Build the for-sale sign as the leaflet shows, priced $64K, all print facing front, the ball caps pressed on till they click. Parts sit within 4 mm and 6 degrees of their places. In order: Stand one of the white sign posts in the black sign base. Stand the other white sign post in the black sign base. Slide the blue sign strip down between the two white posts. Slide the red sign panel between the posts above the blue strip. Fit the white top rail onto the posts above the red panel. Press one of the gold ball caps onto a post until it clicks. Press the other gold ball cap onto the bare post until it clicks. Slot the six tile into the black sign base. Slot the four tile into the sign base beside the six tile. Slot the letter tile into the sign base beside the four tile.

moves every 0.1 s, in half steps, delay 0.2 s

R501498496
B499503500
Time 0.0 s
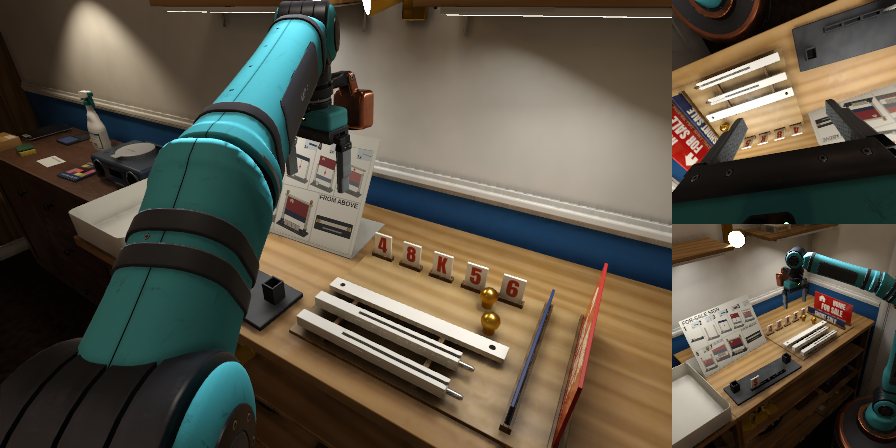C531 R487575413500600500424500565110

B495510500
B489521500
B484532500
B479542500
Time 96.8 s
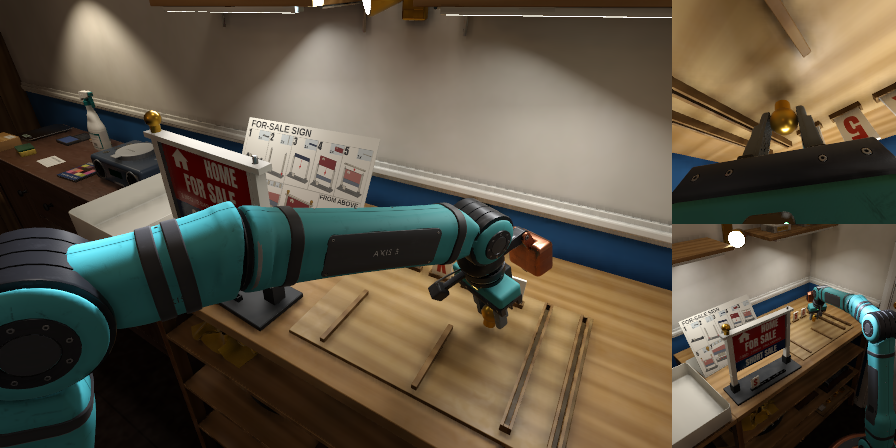C531 R567637393531594516453500588034

R396400499500490500500
R390402500500488500500
R388404500500488500500
R390402500500488500500
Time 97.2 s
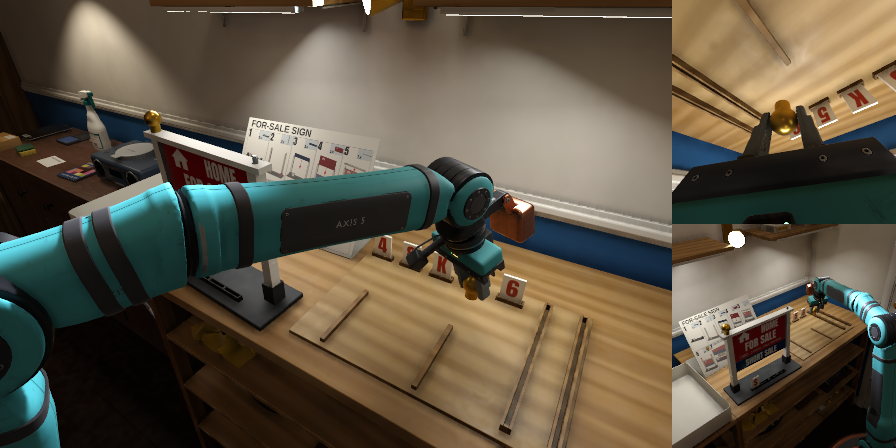C531 R554619393531593518449500586034

R390402500500488500500
R390402500500488500500
R390402500500488502500
R390402500502488502500
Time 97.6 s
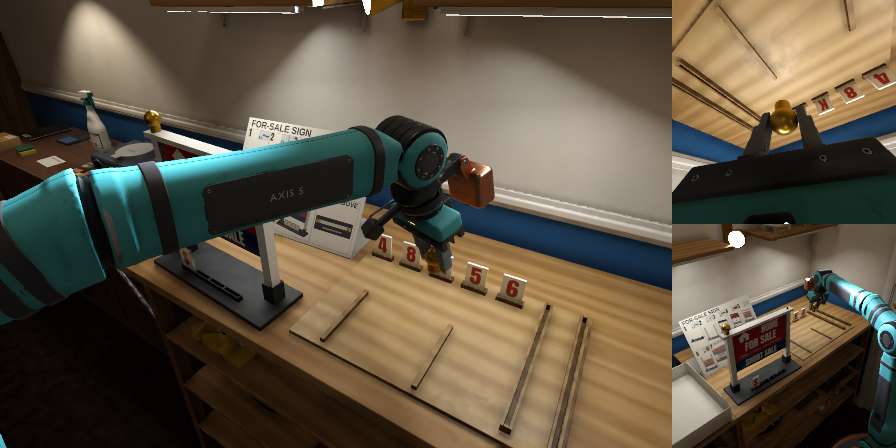C531 R536603393530593520443501582034

R390402500502488502500
R388404500500488500500
R387404504500488500500
R388406510500486500500
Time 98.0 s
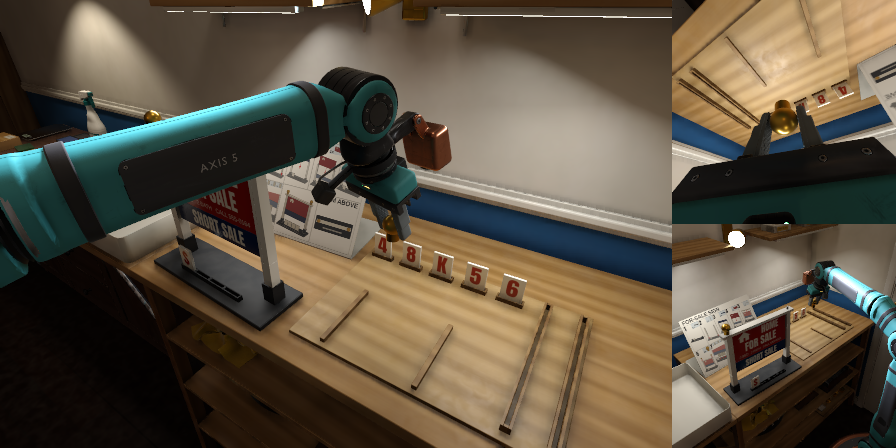C531 R517586393528593522437500578034

R387410518500484500500
R385414528500482500500
R385422540500480500500
R384430554502478502500
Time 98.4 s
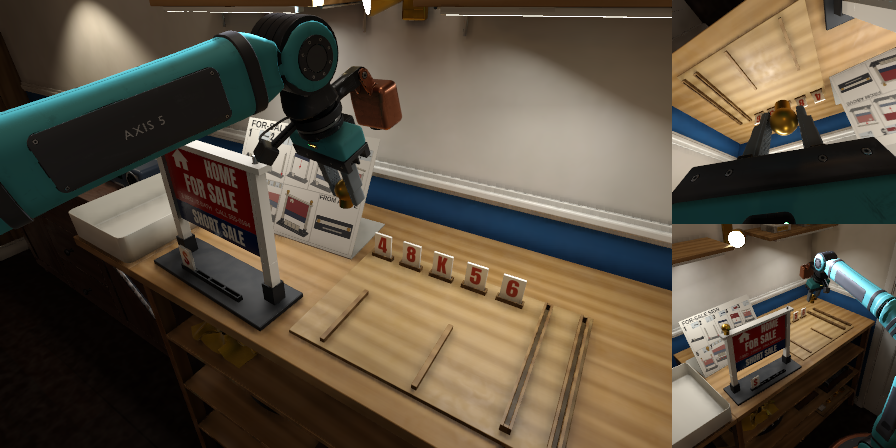C531 R498571394526593524431501573034

R388442569502476502500
R390450579502474502500
R398466589500474500500
R408480589500474500500
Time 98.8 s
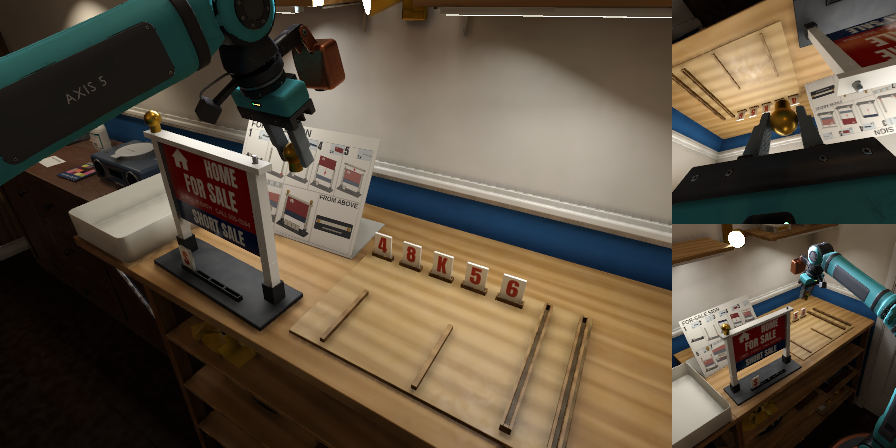C531 R479558403523593527423501564034

R434504569500480500500
R461522544502488502500
R484526519
R495518507
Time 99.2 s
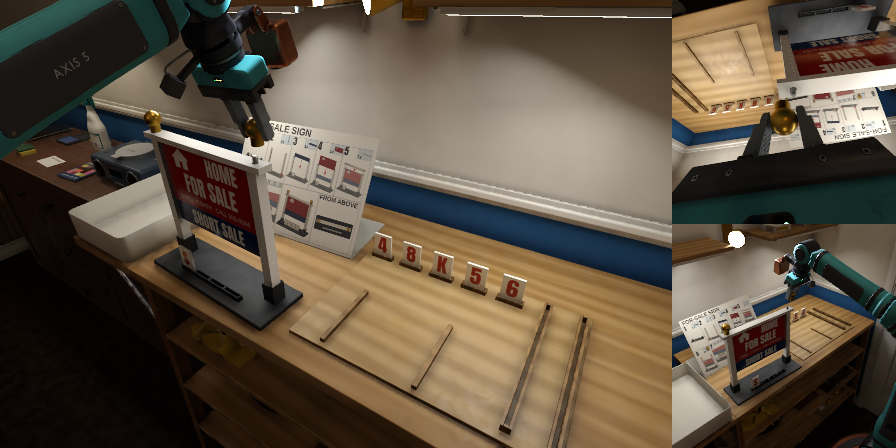C531 R463554417520593530415502552034

hold
hold
hold
hold
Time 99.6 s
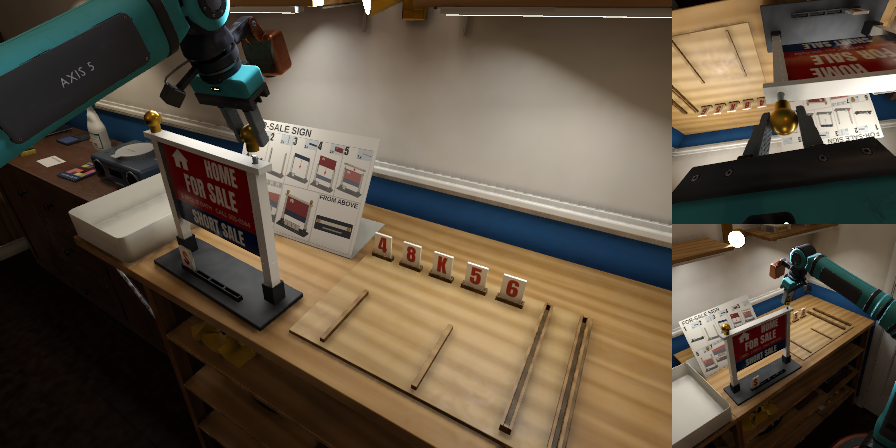C531 R461558420518593531414500550034

hold
hold
R501498496
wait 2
R499498496
hold
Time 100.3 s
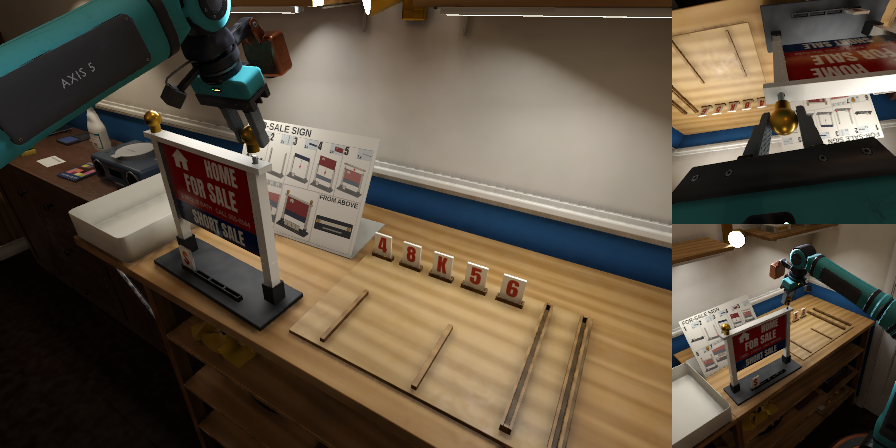C531 R461558420518593531414500550034

hold
R500504498
R500508500
R500514500
R498514498
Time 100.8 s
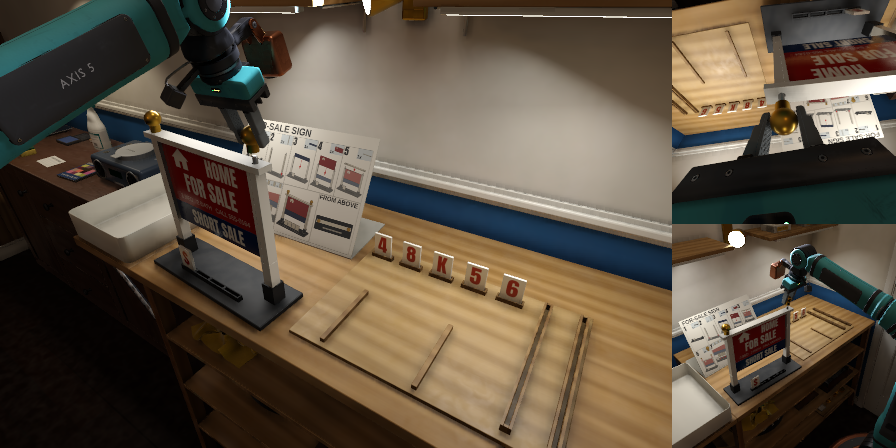C531 R461558419518593531414500550034

R498518498
R498520498
R500522500
R500520500
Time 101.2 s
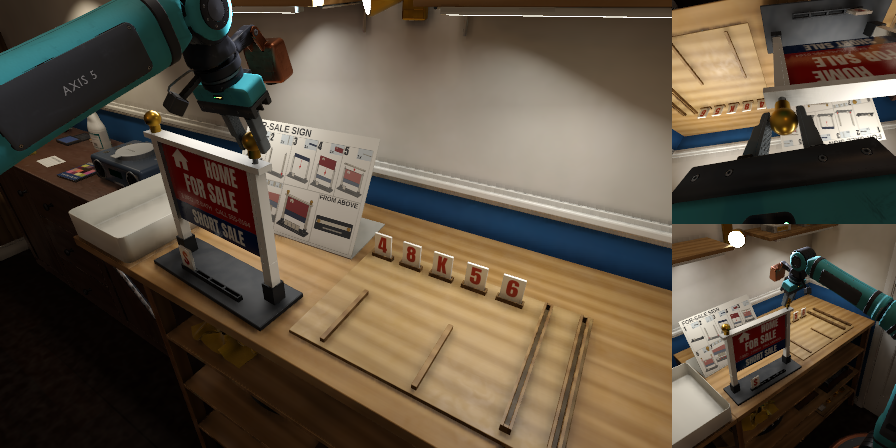C531 R462561420518593531414500550034

R502518500
R502522502
hold
hold
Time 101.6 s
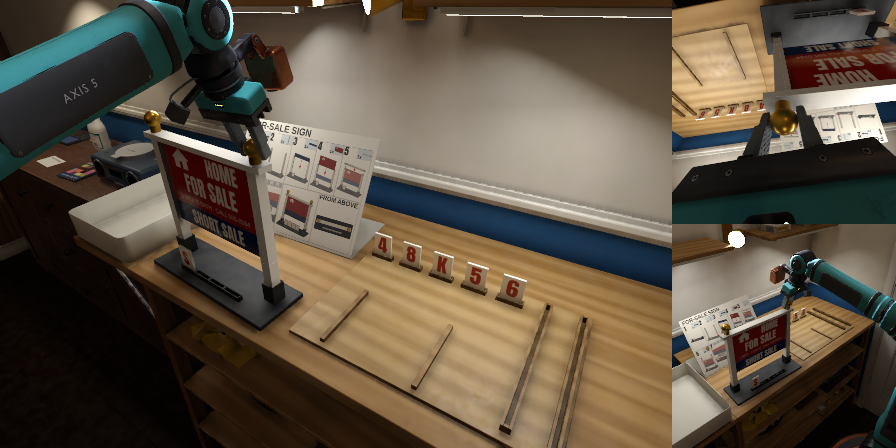C531 R462564419518593531414500550034

R502516502
R500508500
R498502498
R498498498
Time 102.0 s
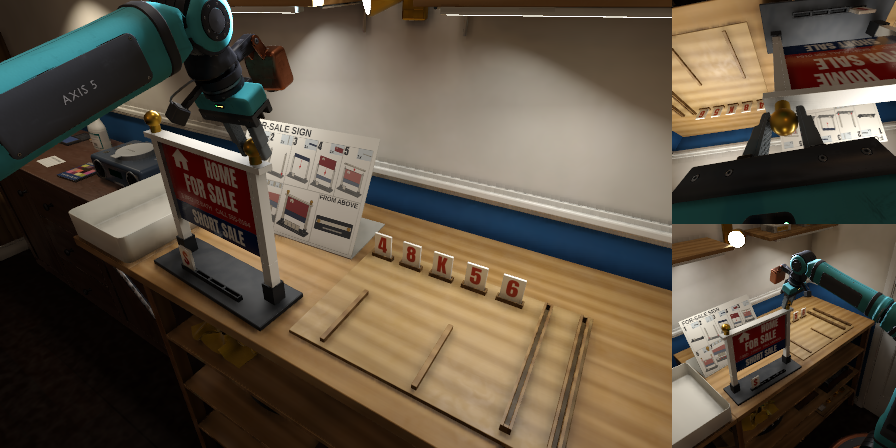C531 R462564420519593532414500550034

R497496495
R497494495
R497492495
hold
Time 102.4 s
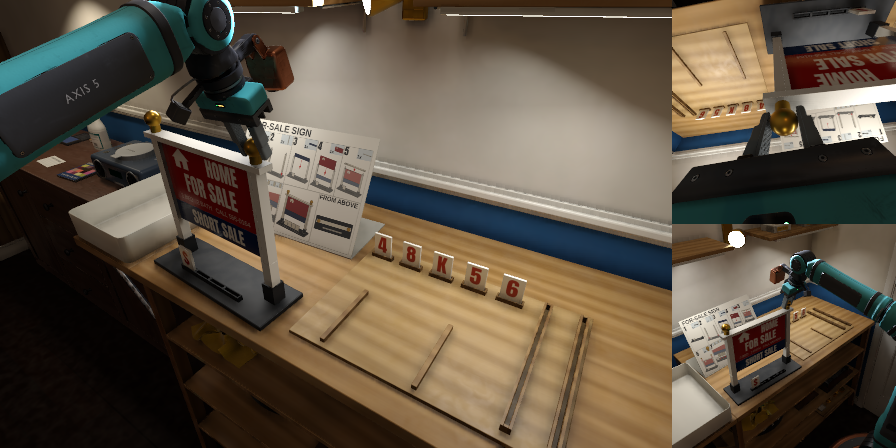C531 R462564420518593531414500550034

hold
hold
hold
R498496498500500500524
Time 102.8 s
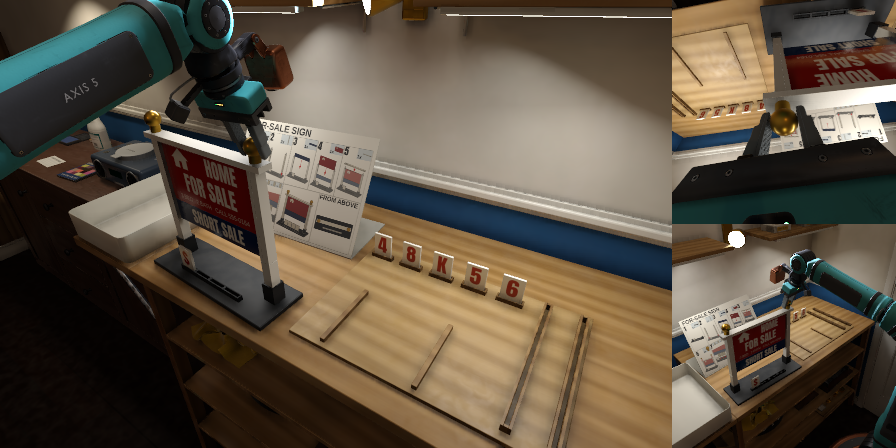C531 R462563420518593531414500550034

hold
hold
hold
R499486496
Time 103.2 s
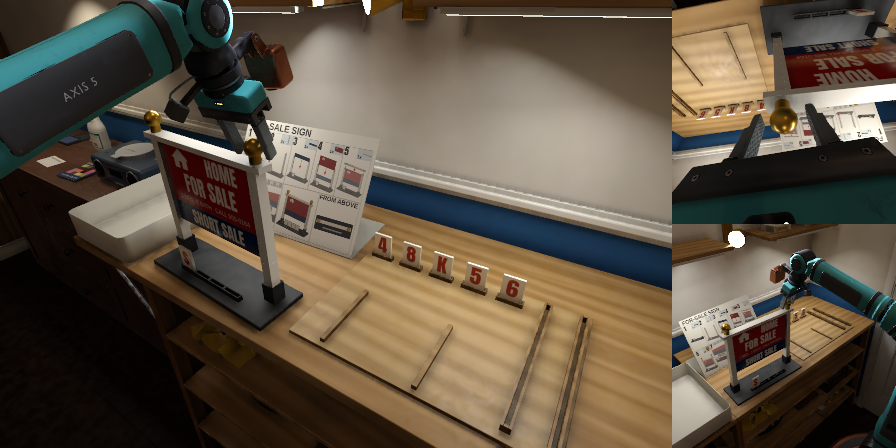C531 R462563419518593531414500550058

R495464493
R492440478498498500500
R485424459498492500500
R494436434496482499500
R512470415492470499500
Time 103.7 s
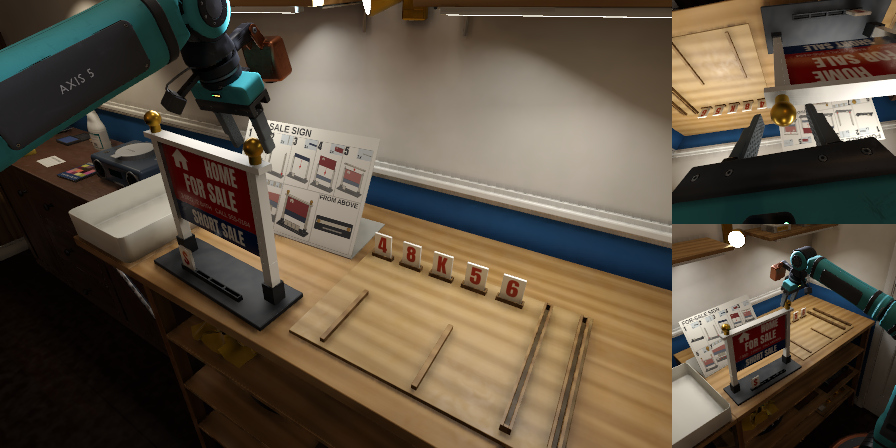C531 R461559419518594530413500550058

R544510417488460498500
R577540437488456498500
R604554464488456498500
R618560487488460498500
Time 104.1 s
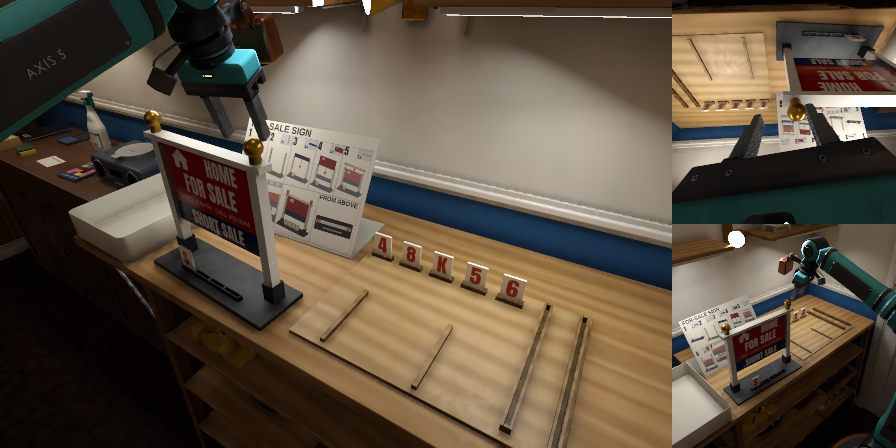C531 R462552406514595529407503537058

R622562500489462496500
R623560506489462496500
R623560508491462496500
R624560509490462498500
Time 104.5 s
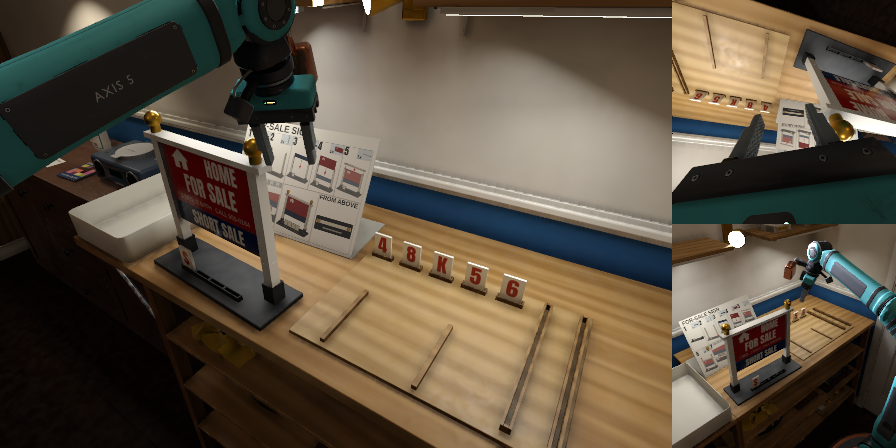C531 R481562403509596526401506512058

R624560509490462498500
R624560509489462496500
R622560510489462496500
R622560510489462496500
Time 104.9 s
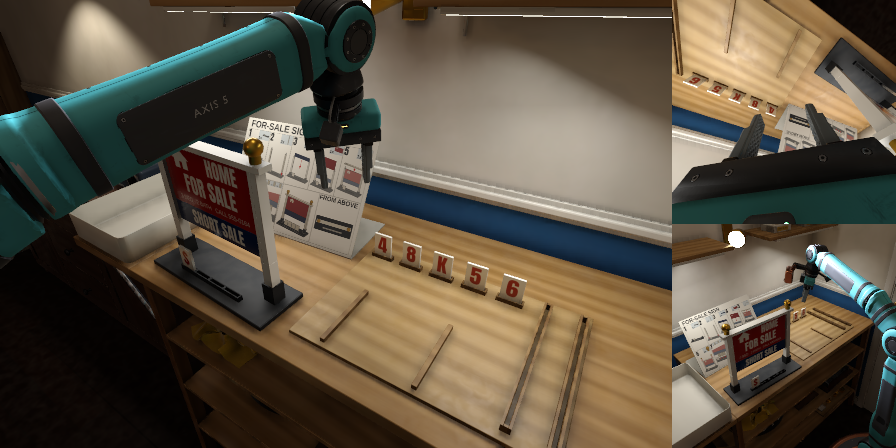C531 R503572404504598522401507489058

R622560510490462498500
R624560509490462498500
R624560509491462496500
R624560511491464496500
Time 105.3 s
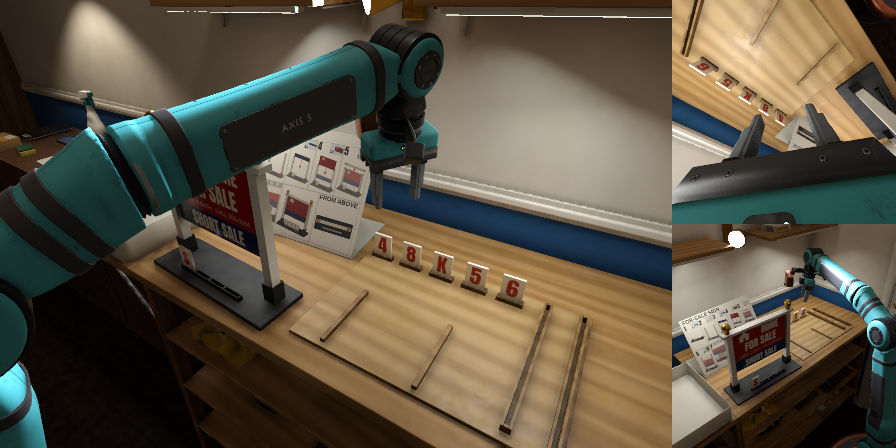C531 R524583406502599516406507466058

R622560510491464496500
R622560510491464496500
R623558508491462496500
R622558510489462496500
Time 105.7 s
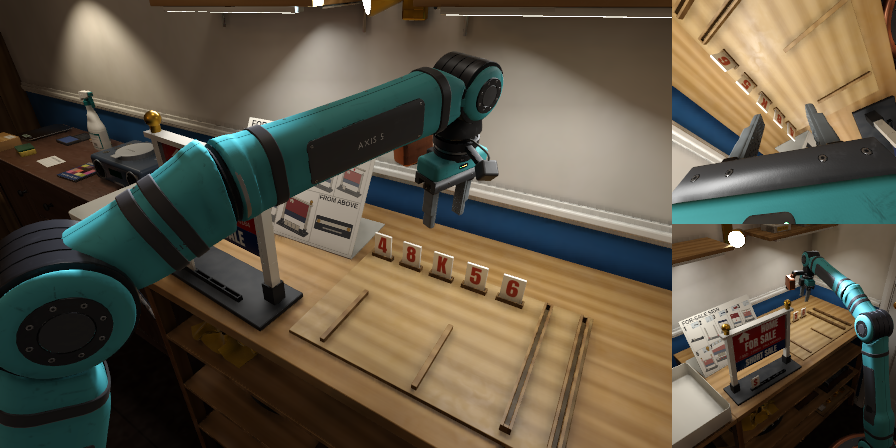C531 R546594408500599511416506446058

R620562510490464498500
R616568511490468498500
R600578508492472499500
R578588506494478497500
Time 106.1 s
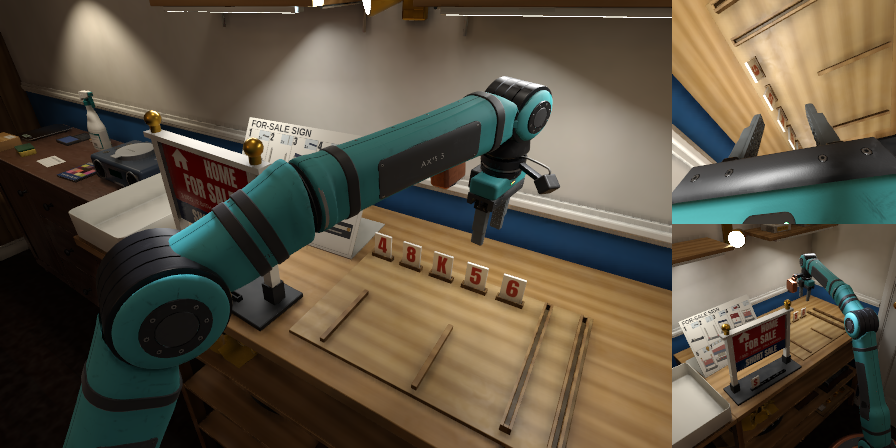C531 R567604410500600505430503428058

R550588503496486497500
R526576501496492497500
R510552500
R502526500
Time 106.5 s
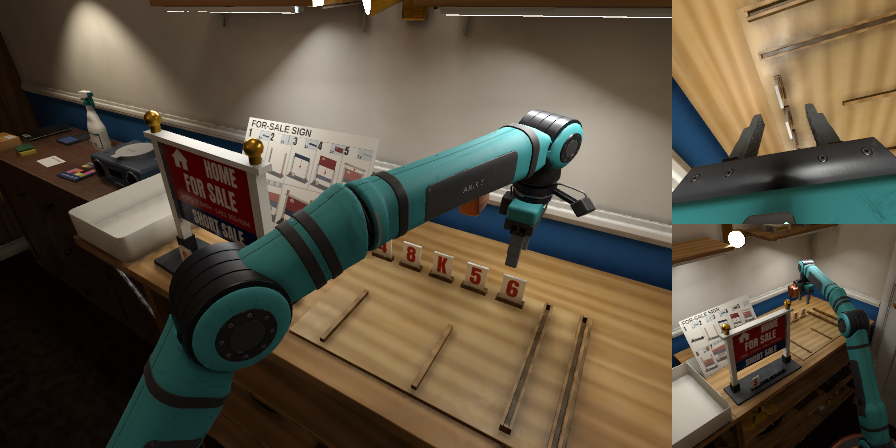C531 R582619411500600501441501419058

R498508500
hold
hold
hold
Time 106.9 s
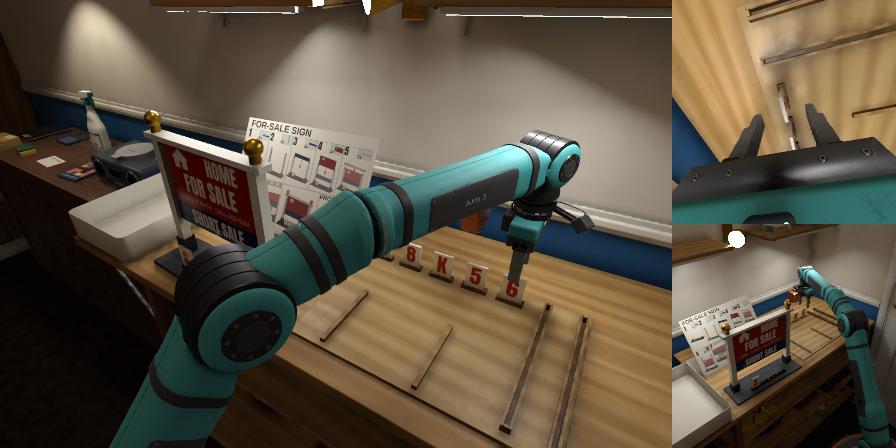C531 R584626411500600500442500418058

hold
hold
R496494501
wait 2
R496496501
hold
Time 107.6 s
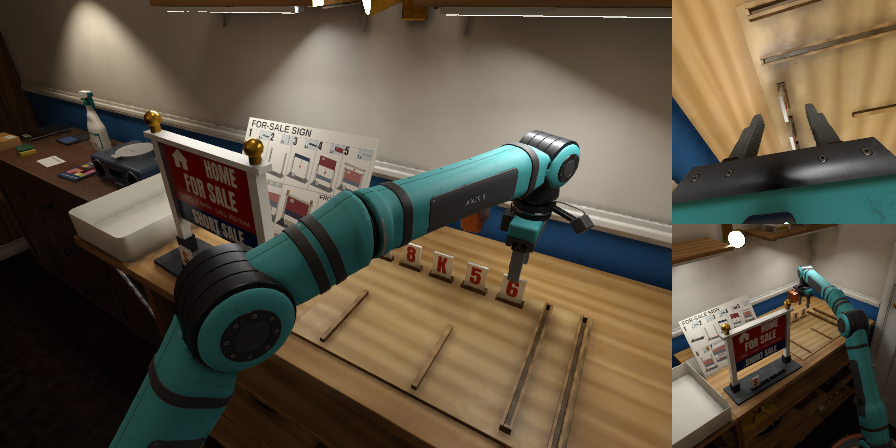C531 R584626411500600500442500418058

hold
R498512500500500500466
R498526500
R498536500
R496534499
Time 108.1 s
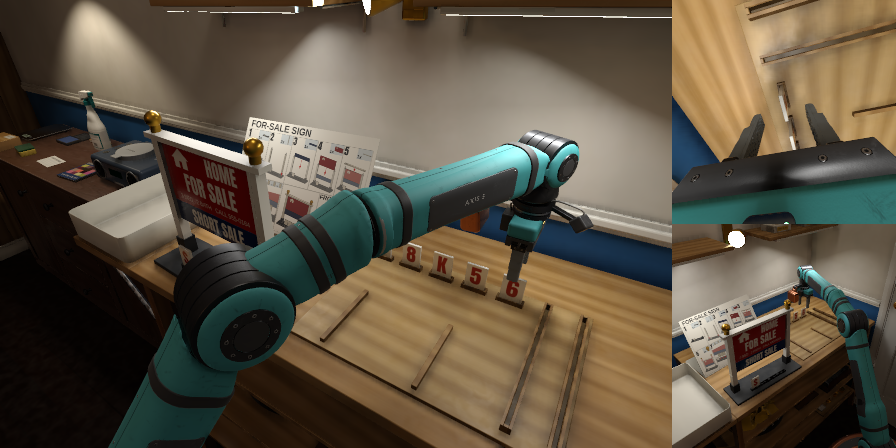C531 R584626412500600500442500418058

R496522499
hold
hold
hold
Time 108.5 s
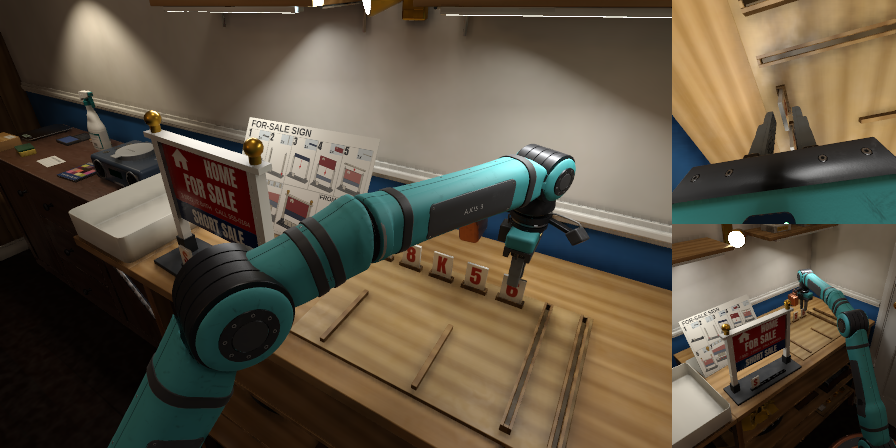C531 R584633412500600500442500418024

R498496500500500500476
hold
hold
hold
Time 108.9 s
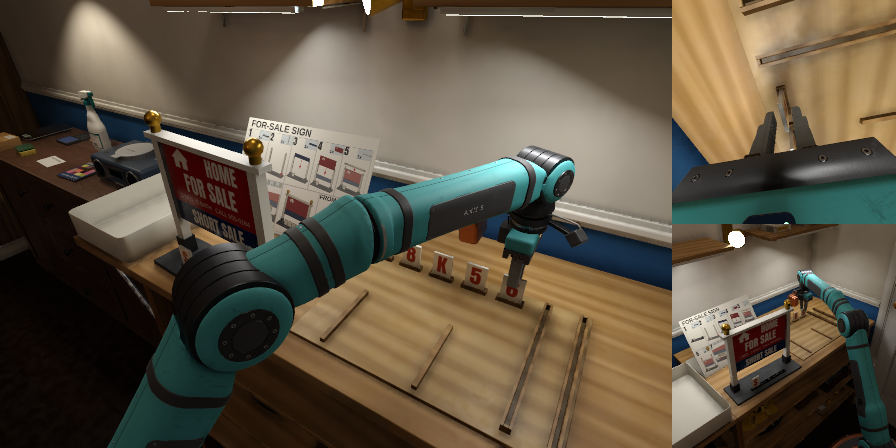C531 R584633412500600500442500418012

R496494499
R496474499
R492452499
R473430491502500498500
R449428480503500496500
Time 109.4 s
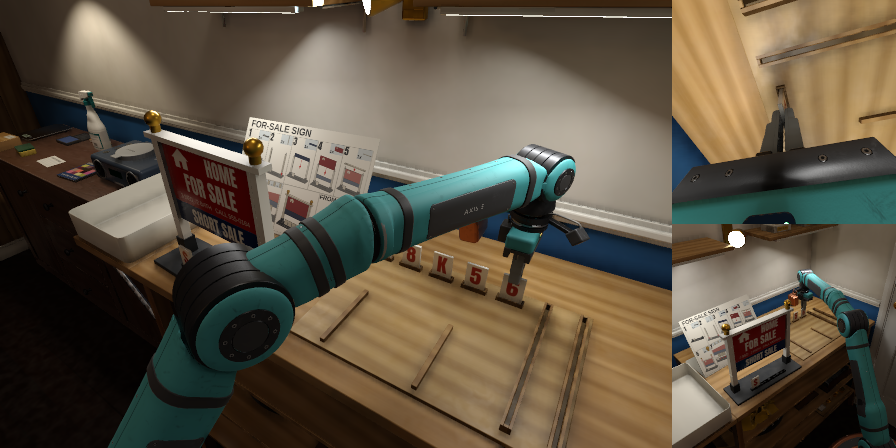C531 R584631412500600500442500418005

R413442466505500493500
R388464455508500491500
R373482450508502491500
R369488448508502491500
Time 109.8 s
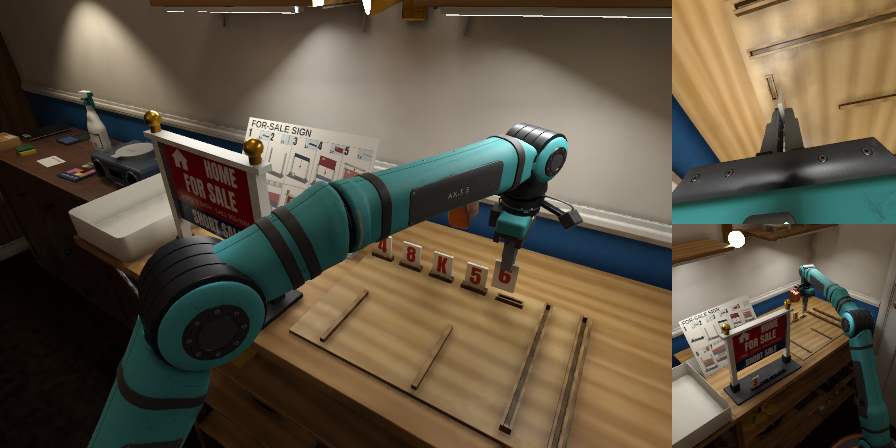C531 R575621408503600502442503418005

R369492450508502491500
R367490449508500491500
R367488449508500491500
R367488447508500491500
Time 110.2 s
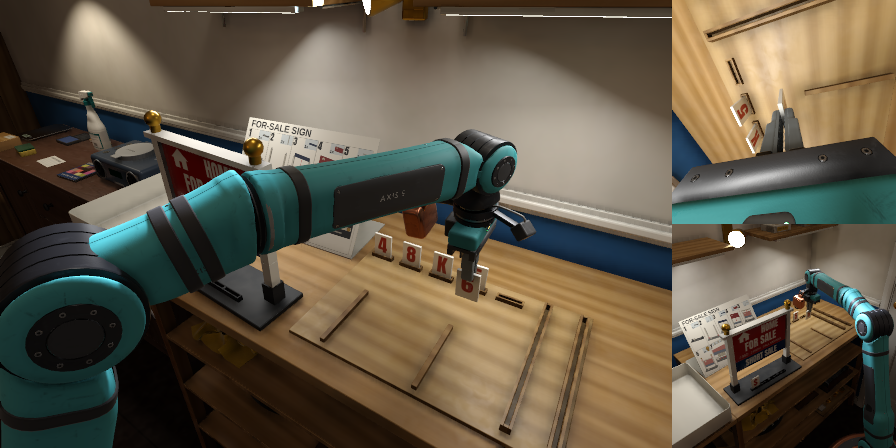C531 R553619399508599507442510419005

R369490450508502491500
R366490453508502491500
R365490461507502493500
R361490468507500493500
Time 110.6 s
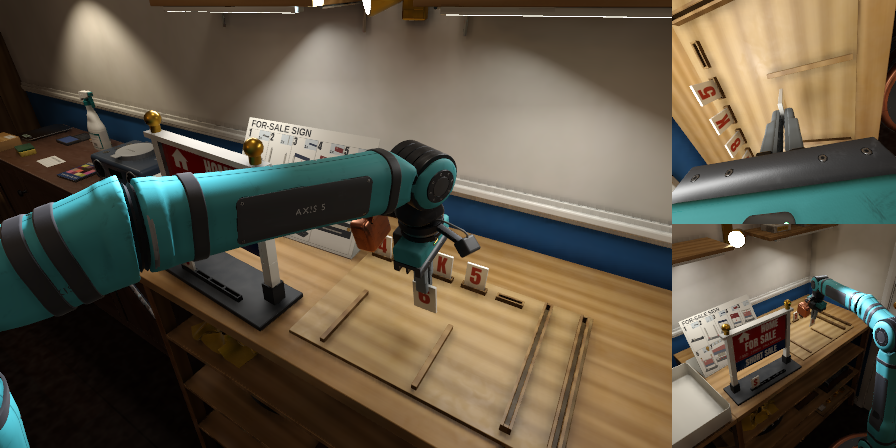C531 R531618390514598511442517420005

R360492476505500495500
R359494484505500495500
R358496496505500497500
R358496507505500497500
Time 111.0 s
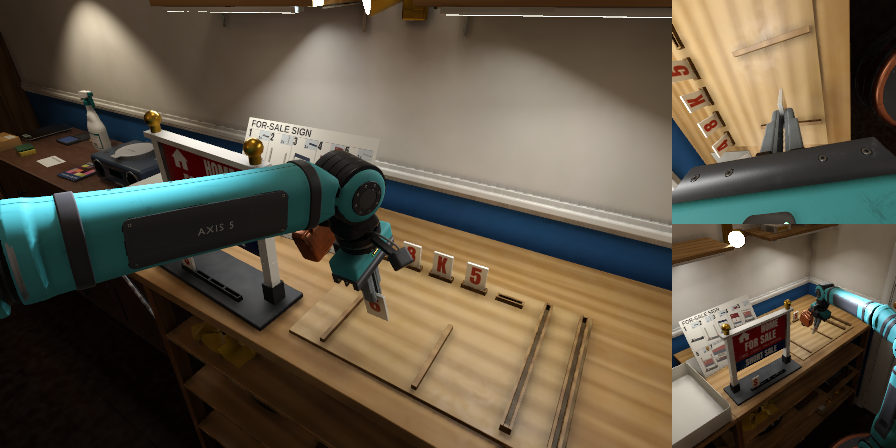C531 R507617385518597515443523421005

R359498517504502499500
R359498525
R361500536504502501500
R363500546504500503500
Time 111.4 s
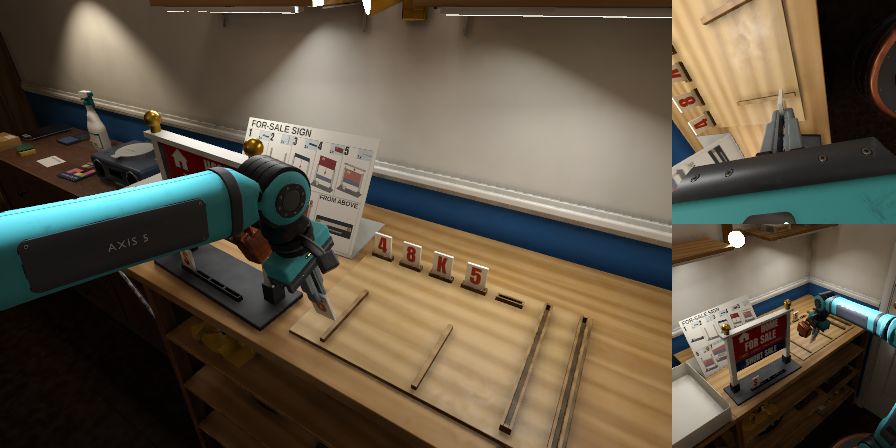C531 R483617387521596517443526422005

R368502555
R372504564501500504500
R375504571501500506500
R378504577501500506500
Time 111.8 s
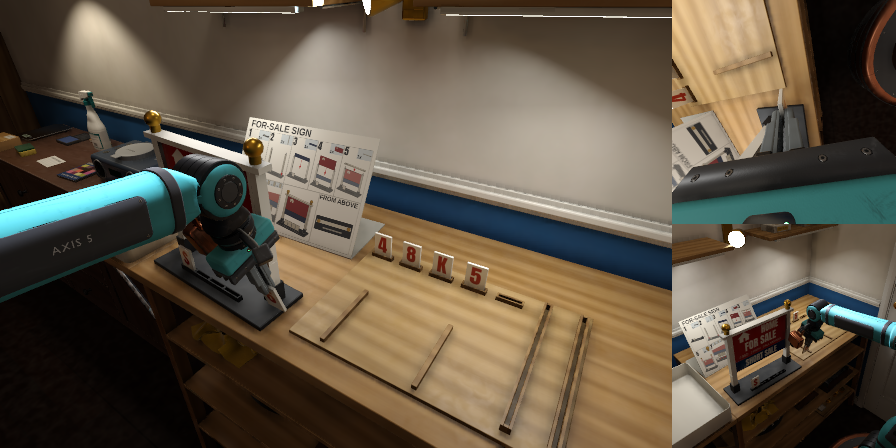C531 R461617394521596518442527423005

R380504580501500506500
R379506582501500506500
R381506582501502506500
R381506584499502506500
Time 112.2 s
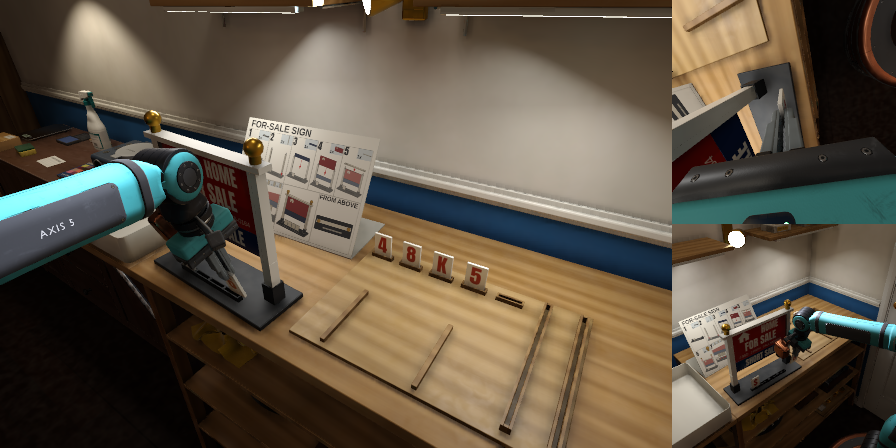C531 R440618407518597518441525423005

R385506585499502508500
R393510586497500508500
R426520584494500511500
R461530578490500512500
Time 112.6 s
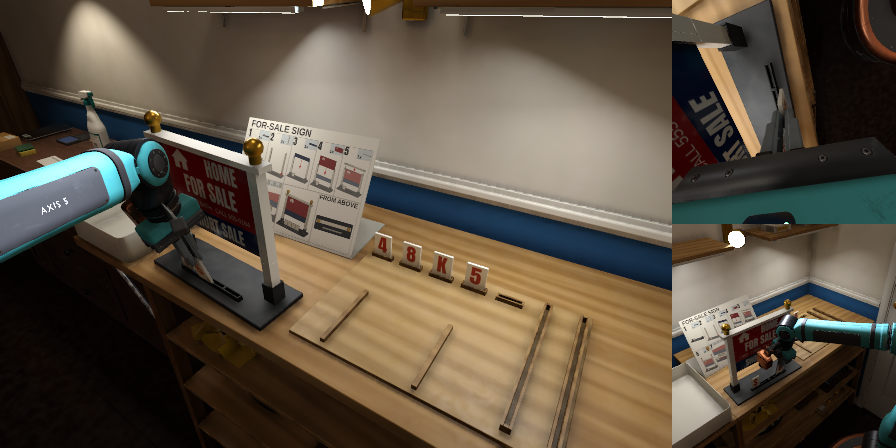C531 R420620421516597517440523424005

R494532564490500512500
R512528547490500510500
R514516525
R510508512497500504500
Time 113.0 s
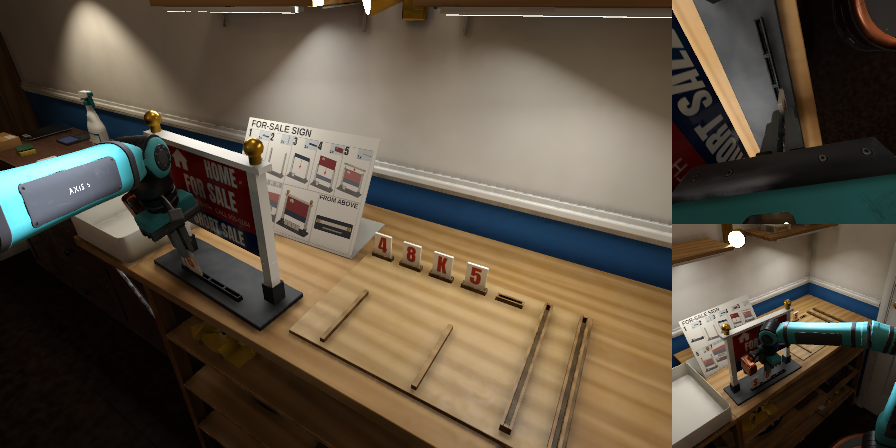C531 R414625434510599511439515422005

hold
hold
hold
hold
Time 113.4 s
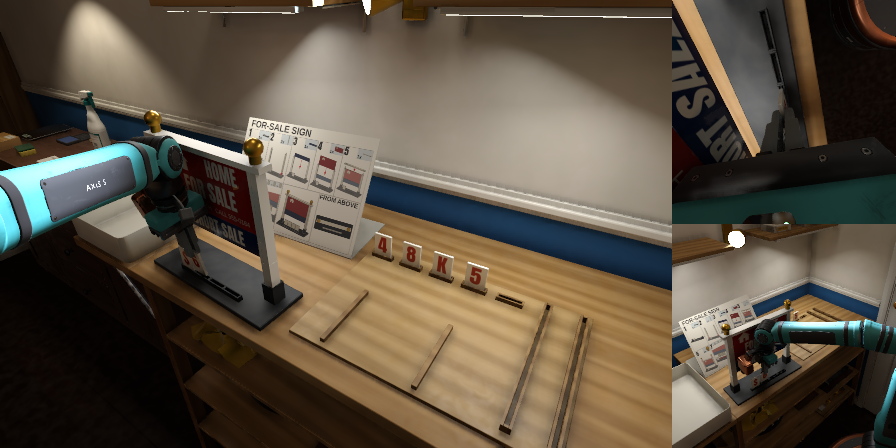C531 R415627436507599509438512422005

hold
hold
R503498496
hold
hold
R501498496
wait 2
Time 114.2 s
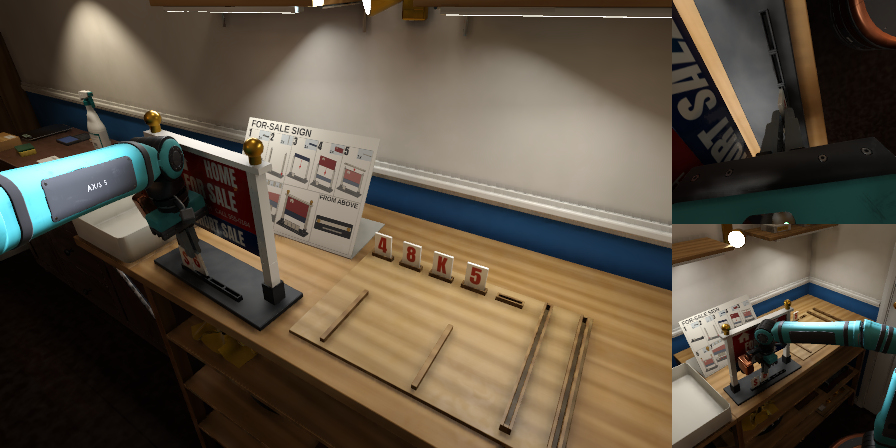C531 R416627436507599509438512422005

R500502498498500502500
R502506500
R502510500495500503500
R502512500
R502512498495500503500
R502514498
